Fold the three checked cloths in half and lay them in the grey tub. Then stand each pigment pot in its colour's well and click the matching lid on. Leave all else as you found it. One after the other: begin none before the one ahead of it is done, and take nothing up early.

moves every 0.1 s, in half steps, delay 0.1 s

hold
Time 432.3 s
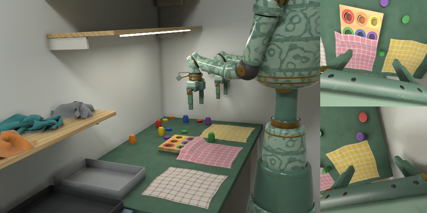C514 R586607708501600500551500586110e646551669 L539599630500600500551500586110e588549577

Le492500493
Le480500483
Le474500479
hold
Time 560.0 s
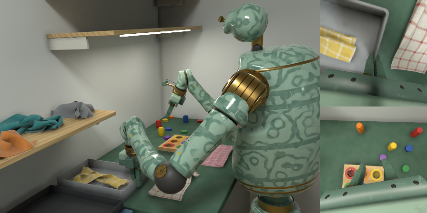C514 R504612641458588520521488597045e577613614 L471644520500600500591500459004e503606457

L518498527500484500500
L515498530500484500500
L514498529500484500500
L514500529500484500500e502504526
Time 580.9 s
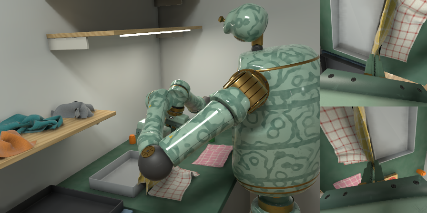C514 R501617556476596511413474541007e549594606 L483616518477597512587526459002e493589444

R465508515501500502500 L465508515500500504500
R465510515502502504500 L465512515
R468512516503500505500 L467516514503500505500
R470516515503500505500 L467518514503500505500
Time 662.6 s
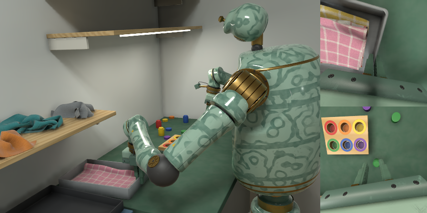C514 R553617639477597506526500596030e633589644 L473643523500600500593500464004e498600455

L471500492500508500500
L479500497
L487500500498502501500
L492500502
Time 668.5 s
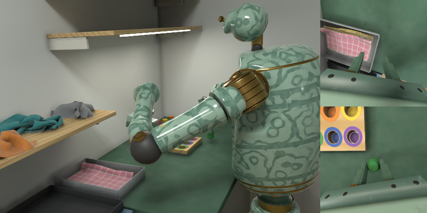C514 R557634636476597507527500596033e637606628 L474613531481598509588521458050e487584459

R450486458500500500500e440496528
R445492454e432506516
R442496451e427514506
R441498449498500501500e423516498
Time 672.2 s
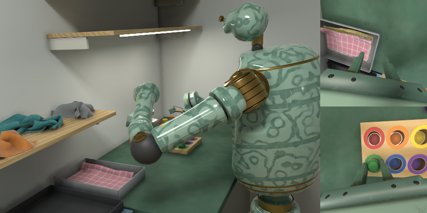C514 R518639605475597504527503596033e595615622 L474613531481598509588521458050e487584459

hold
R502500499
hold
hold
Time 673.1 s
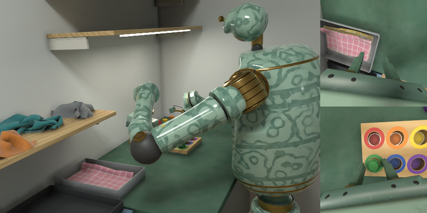C514 R518638605475597504527503596048e594614623 L474613531481598509588521458050e487584459

R466446522504504503500e456464529
R454454532504506504500e455458531
R442464540505506506500e457468517
R435472544506506508500
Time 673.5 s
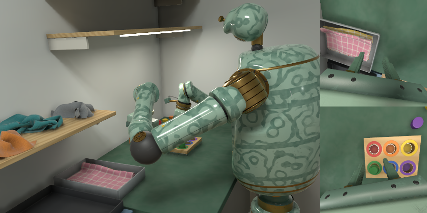C514 R511626610473596507529502596051e585607629 L474613531481598509588521458050e487584459

R431480546504506509500
R429488549504506509500
R427492550504504509500
R429496549503504510500
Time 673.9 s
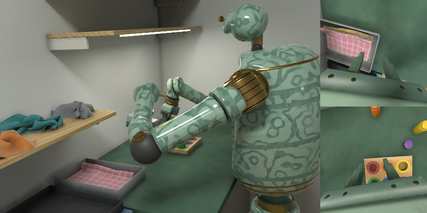C514 R496622620469594511533500594051e576603628 L474613531481598509588521458050e487584459

R430496548503504510500
R436496546504504509500
R452498533504502509500
R470500520
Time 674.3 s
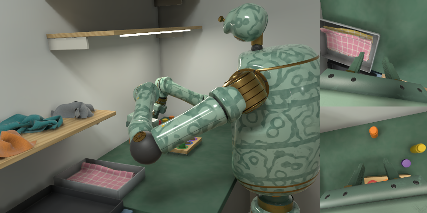C514 R483621629465593513536500593051e567598626 L474613531481598509588521458050e487584459

R487498509
hold
hold
hold
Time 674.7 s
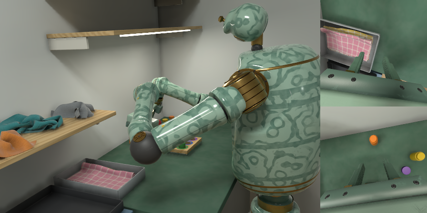C514 R477621633463592515536500593051e565596625 L474613531481598509588521458050e487584459

B500498502
B499491507
B497481515
L504498503500500500500 B496471522
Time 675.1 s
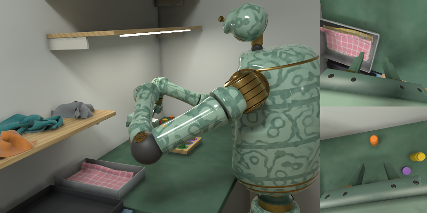C514 R476621633462592515535500594051e565596627 L475613531481598509589521459050e488584459

B495463529
R501500502 B495457534
B495452538
B494448540
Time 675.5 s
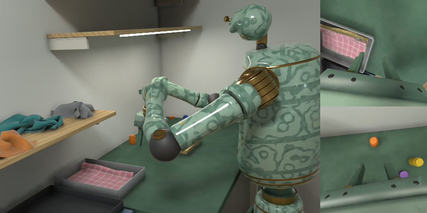C514 R476621636461592511527500596051e564596637 L483613534480598507592521467050e502584463

B494446541
B494448541
B494450539
B495456534
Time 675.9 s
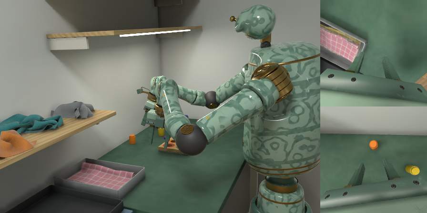C514 R473621640460591506515500599051e561596651 L493613540479598504595521478050e521584471

B495463529
B496470523
B497480516
B499490508
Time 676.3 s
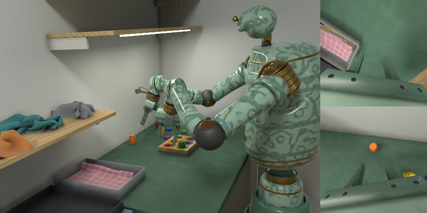C514 R472621642460592503506500600051e558596662 L501613544479598502597521487050e535584479

hold
hold
hold
hold
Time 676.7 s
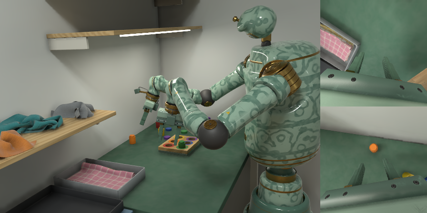C514 R471621642460592502505500600051e557596663 L501613545479598502597521488050e537584480

R494506501
R485514501
R473526505
R463536507501502502500
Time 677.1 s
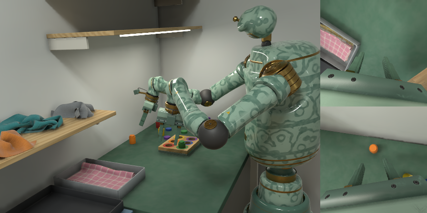C514 R470623643460592502505500600051e557596662 L502613545479598502597521488050e537584480

R458542505
R460546505499502503500
R469550505
R478552505
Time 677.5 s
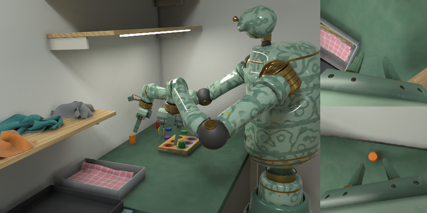C514 R461632644460592502506500600051e553594658 L502613545479598502597521488050e537584480

R485540501
R491524500
hold
R500502500
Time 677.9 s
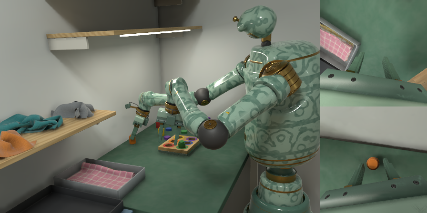C514 R457641644460591502506500600051e551593655 L501613545479598502597521488050e537584480

hold
hold
R501498497500500500493
R500498496500500500486
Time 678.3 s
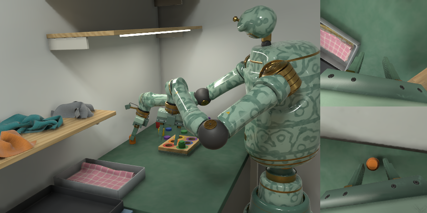C514 R457642644459591502506500600051e551593655 L502613545479598502597521488050e537584480

hold
hold
R502500499500500500490
hold
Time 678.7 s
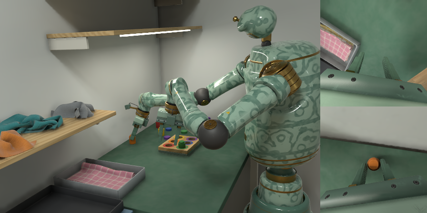C514 R457642644459591502506500600037e551593654 L502613545479598502597521488050e537584480

hold
hold
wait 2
R506490499
R512478496
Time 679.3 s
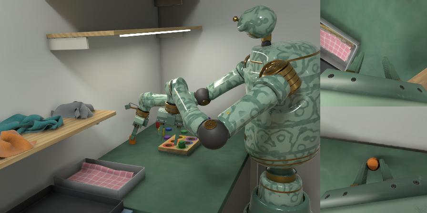C514 R457642644459591502506500600033e551593654 L502613545479598502597521488050e537584480

R521462492
R534452487
R550458484
R561468478
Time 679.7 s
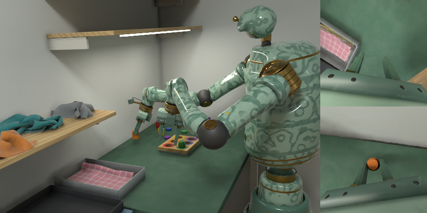C514 R462634642459591502506500600033e554595657 L501613545479598502597521488050e537584480

R569480477499498498500
R574490474501496497500
R579496474501496497500e541530520
R580500471
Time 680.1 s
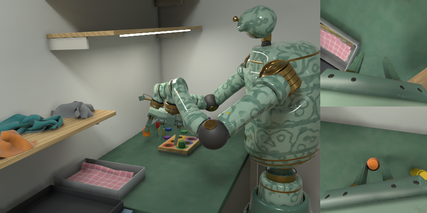C514 R478629636459591502504500600033e562603661 L502613545479598502597521488050e537584480

R578502472499498498500
R578502472499496498500
R579502474
R576504473501496497500
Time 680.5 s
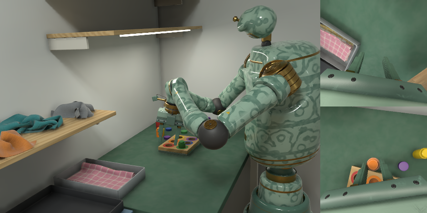C514 R495629630458591501502500600033e572609665 L502613545479598502597521488050e537584480

R568510475
R559514479499498498500
R542514486
R525510492
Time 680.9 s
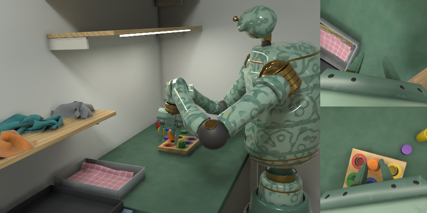C514 R509631626459591500501500600033e580614666 L502613545479598502597521488050e537584480

R512504496
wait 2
R500500500
hold
R500502500
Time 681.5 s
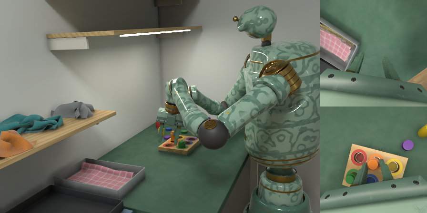C514 R511632625459591500501500600033e582615667 L502613545479598502597521488050e537584480

R499502503
R498504505
R498506505
R499508503
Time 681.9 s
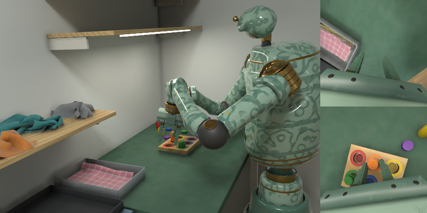C514 R510633626459591500501500600033e583615667 L502613545479598502597521488050e537584480

R500508500
R500508500
R500506500
R500506500
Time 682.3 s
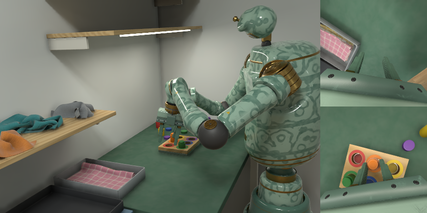C514 R510635626459591500501500600033e584615667 L502613545479598502597521488050e537584480

R502504499
R502502499
hold
hold
R500502500
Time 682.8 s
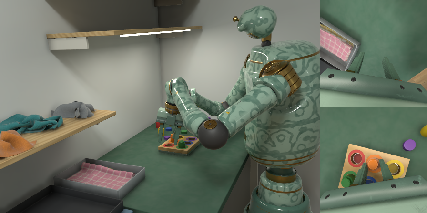C514 R510636626459591500501500600033e584615667 L502613545479598502597521488050e537584480

R500504500
R501506502
R501508502
R500506500
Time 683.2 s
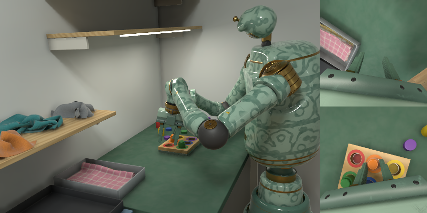C514 R510637626459591500501500600033e585615667 L502613545479598502597521488050e537584480

R500506500
hold
hold
hold
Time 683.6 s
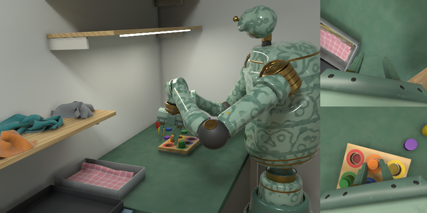C514 R510638626459591500501500600033e585615667 L502613545479598502597521488050e537584480

R500504500500500500515
hold
hold
hold
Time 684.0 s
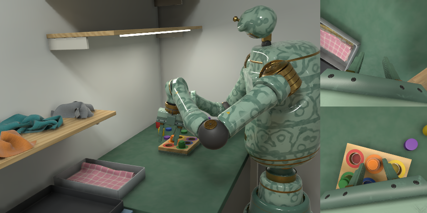C514 R510639626459591500501500600048e585616667 L502613545479598502597521488050e537584480

hold
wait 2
R501486502
R501472506
R498456514
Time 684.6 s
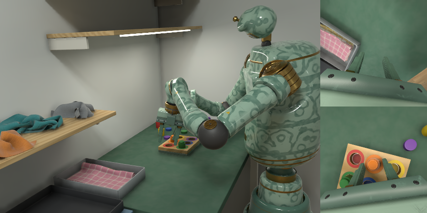C514 R510638626459591500501500600048e585615667 L502613545479598502597521488050e537584480

R497446526
R493448544501504497500
R491460558501506497500
R489476572499510498500e503480532
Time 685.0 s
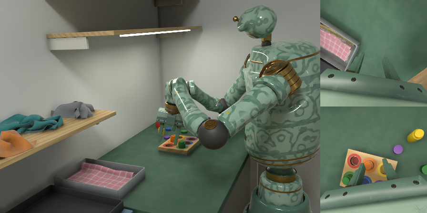C514 R509626633460591501502500600048e581612671 L502613545479598502597521488050e537584480

R487488581498514496500e509484531
R486494583500514496500e511484530
R486496588501514497503e513484529
R486498588501516497500e511484526
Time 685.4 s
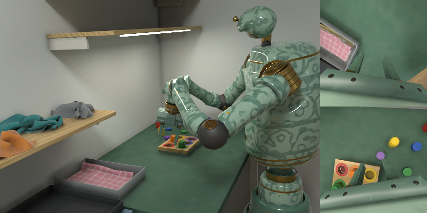C514 R506624651462592504512501599049e583607678 L502613545479598502597521488050e537584480

R485500586499516498500e507484523
R486498588499514498500e506484521
R488498587501514497500
R487498585501516497500
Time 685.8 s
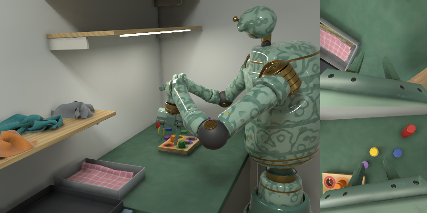C514 R503624671465593507523501597051e585604684 L502613545479598502597521488050e537584480

R485498586501516497500
R486498588500516496500
R488498587499514498500
R489498584499514498500e487486506
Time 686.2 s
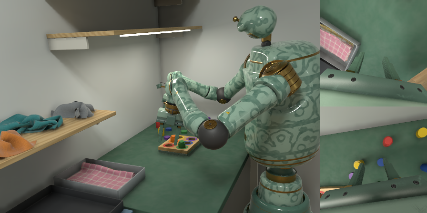C514 R500624687469594510533500594051e584599687 L502613545479598502597521488050e537584480

R489498577501514497500
R490498556502510499500
R493498535502506499500
R499498516
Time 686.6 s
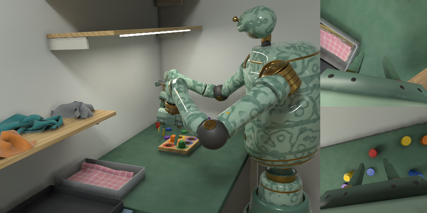C514 R498624705472595513542500591051e581596689 L502613545479598502597521488050e536584480

hold
hold
hold
R497506499
R493514499
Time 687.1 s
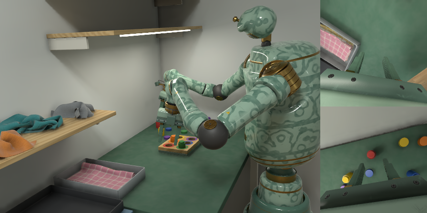C514 R498624706472595513543500591051e580595689 L502613545479598502597521488050e536584480

R486524498
R484534499
R485542501
R485544501
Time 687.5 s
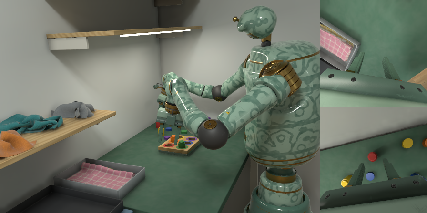C514 R495628706472595513543500591051e579596687 L502613545479598502597521488050e536584480

R487544502
R491540504501502502500
R495530503
R496518502
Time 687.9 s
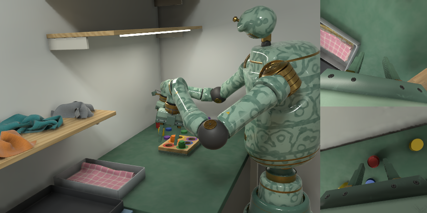C514 R492638706473595513543500590051e577598684 L502613545479598502597521488050e536584480

R498508501
hold
hold
R502498499500500500493
hold
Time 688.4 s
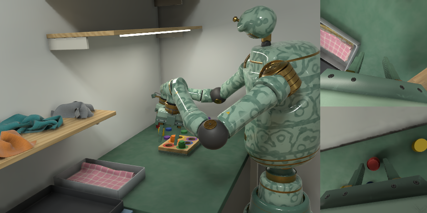C514 R491642706472595514543500590051e577598684 L502613545479598502597521488050e536584480

hold
hold
R500498500500500500493
hold
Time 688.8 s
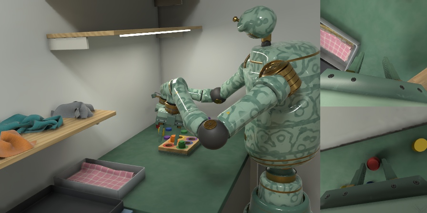C514 R491642706472595514543500590044e577599684 L502613545479598502597521488050e536584480

hold
R500500500500500500490
hold
hold
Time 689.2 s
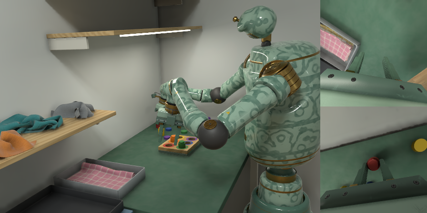C514 R491642706472595513543500590033e577598684 L502613545479598502597521488050e536584480

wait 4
R503490496
R503476492
R503458483
R504444473
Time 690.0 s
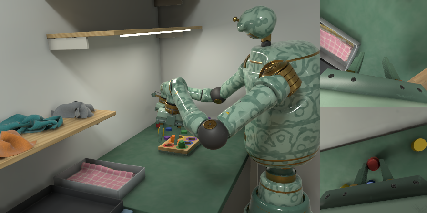C514 R491640705472595514543500590033e577598684 L502613545479598502597521488050e536584480

R507444461
R508452449500498500500
R511464436499492498500
R511476429499486498500
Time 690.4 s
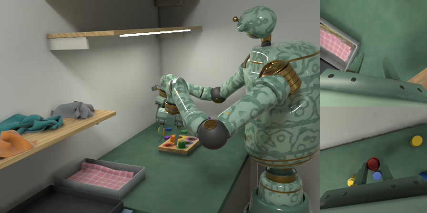C514 R492630699472595514543500590033e577598684 L502613545479598502597521488050e536584480

R511488423497484499500
R511496419497484499500
R512500418500482500500
R511500420500482500500e498518479
